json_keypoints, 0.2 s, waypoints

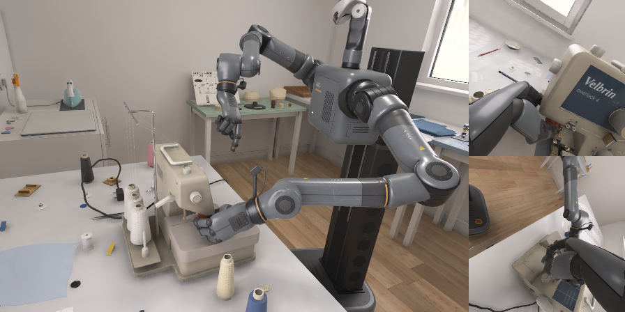R 516 144 1000, 41 -12 -91, -42 86 -30, 0, tips 35 77 95, 30 110 121, 6 40 65, -13 38 60. L 576 403 862, 51 -71 -49, -73 -66 19, 8, tips 16 -26 124, 24 -57 125, 6 -44 71, -13 -40 63. Base. Camera 605 1051 1312, -14 -91 -38, -99 12 6
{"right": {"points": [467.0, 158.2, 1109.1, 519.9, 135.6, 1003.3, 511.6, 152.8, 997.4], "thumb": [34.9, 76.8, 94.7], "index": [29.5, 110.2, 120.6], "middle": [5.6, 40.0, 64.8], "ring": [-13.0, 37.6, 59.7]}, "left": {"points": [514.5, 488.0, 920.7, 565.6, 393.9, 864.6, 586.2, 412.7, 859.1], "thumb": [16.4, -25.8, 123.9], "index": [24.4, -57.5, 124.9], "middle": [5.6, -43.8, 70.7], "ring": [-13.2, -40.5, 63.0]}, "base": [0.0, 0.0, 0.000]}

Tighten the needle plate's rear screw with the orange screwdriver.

{"right": {"points": [467.8, 158.2, 1108.6, 520.5, 135.6, 1002.8, 512.2, 152.7, 996.8], "thumb": [34.9, 76.7, 94.3], "index": [29.4, 109.5, 120.3], "middle": [5.6, 40.0, 64.7], "ring": [-12.8, 37.7, 59.6]}, "left": {"points": [526.3, 496.1, 918.4, 568.1, 398.5, 861.5, 584.2, 409.7, 857.7], "thumb": [18.4, -40.8, 120.9], "index": [23.4, -44.5, 119.9], "middle": [5.6, -43.8, 67.7], "ring": [-13.2, -40.5, 61.5]}, "base": [-0.1, 0.0, 0.001]}
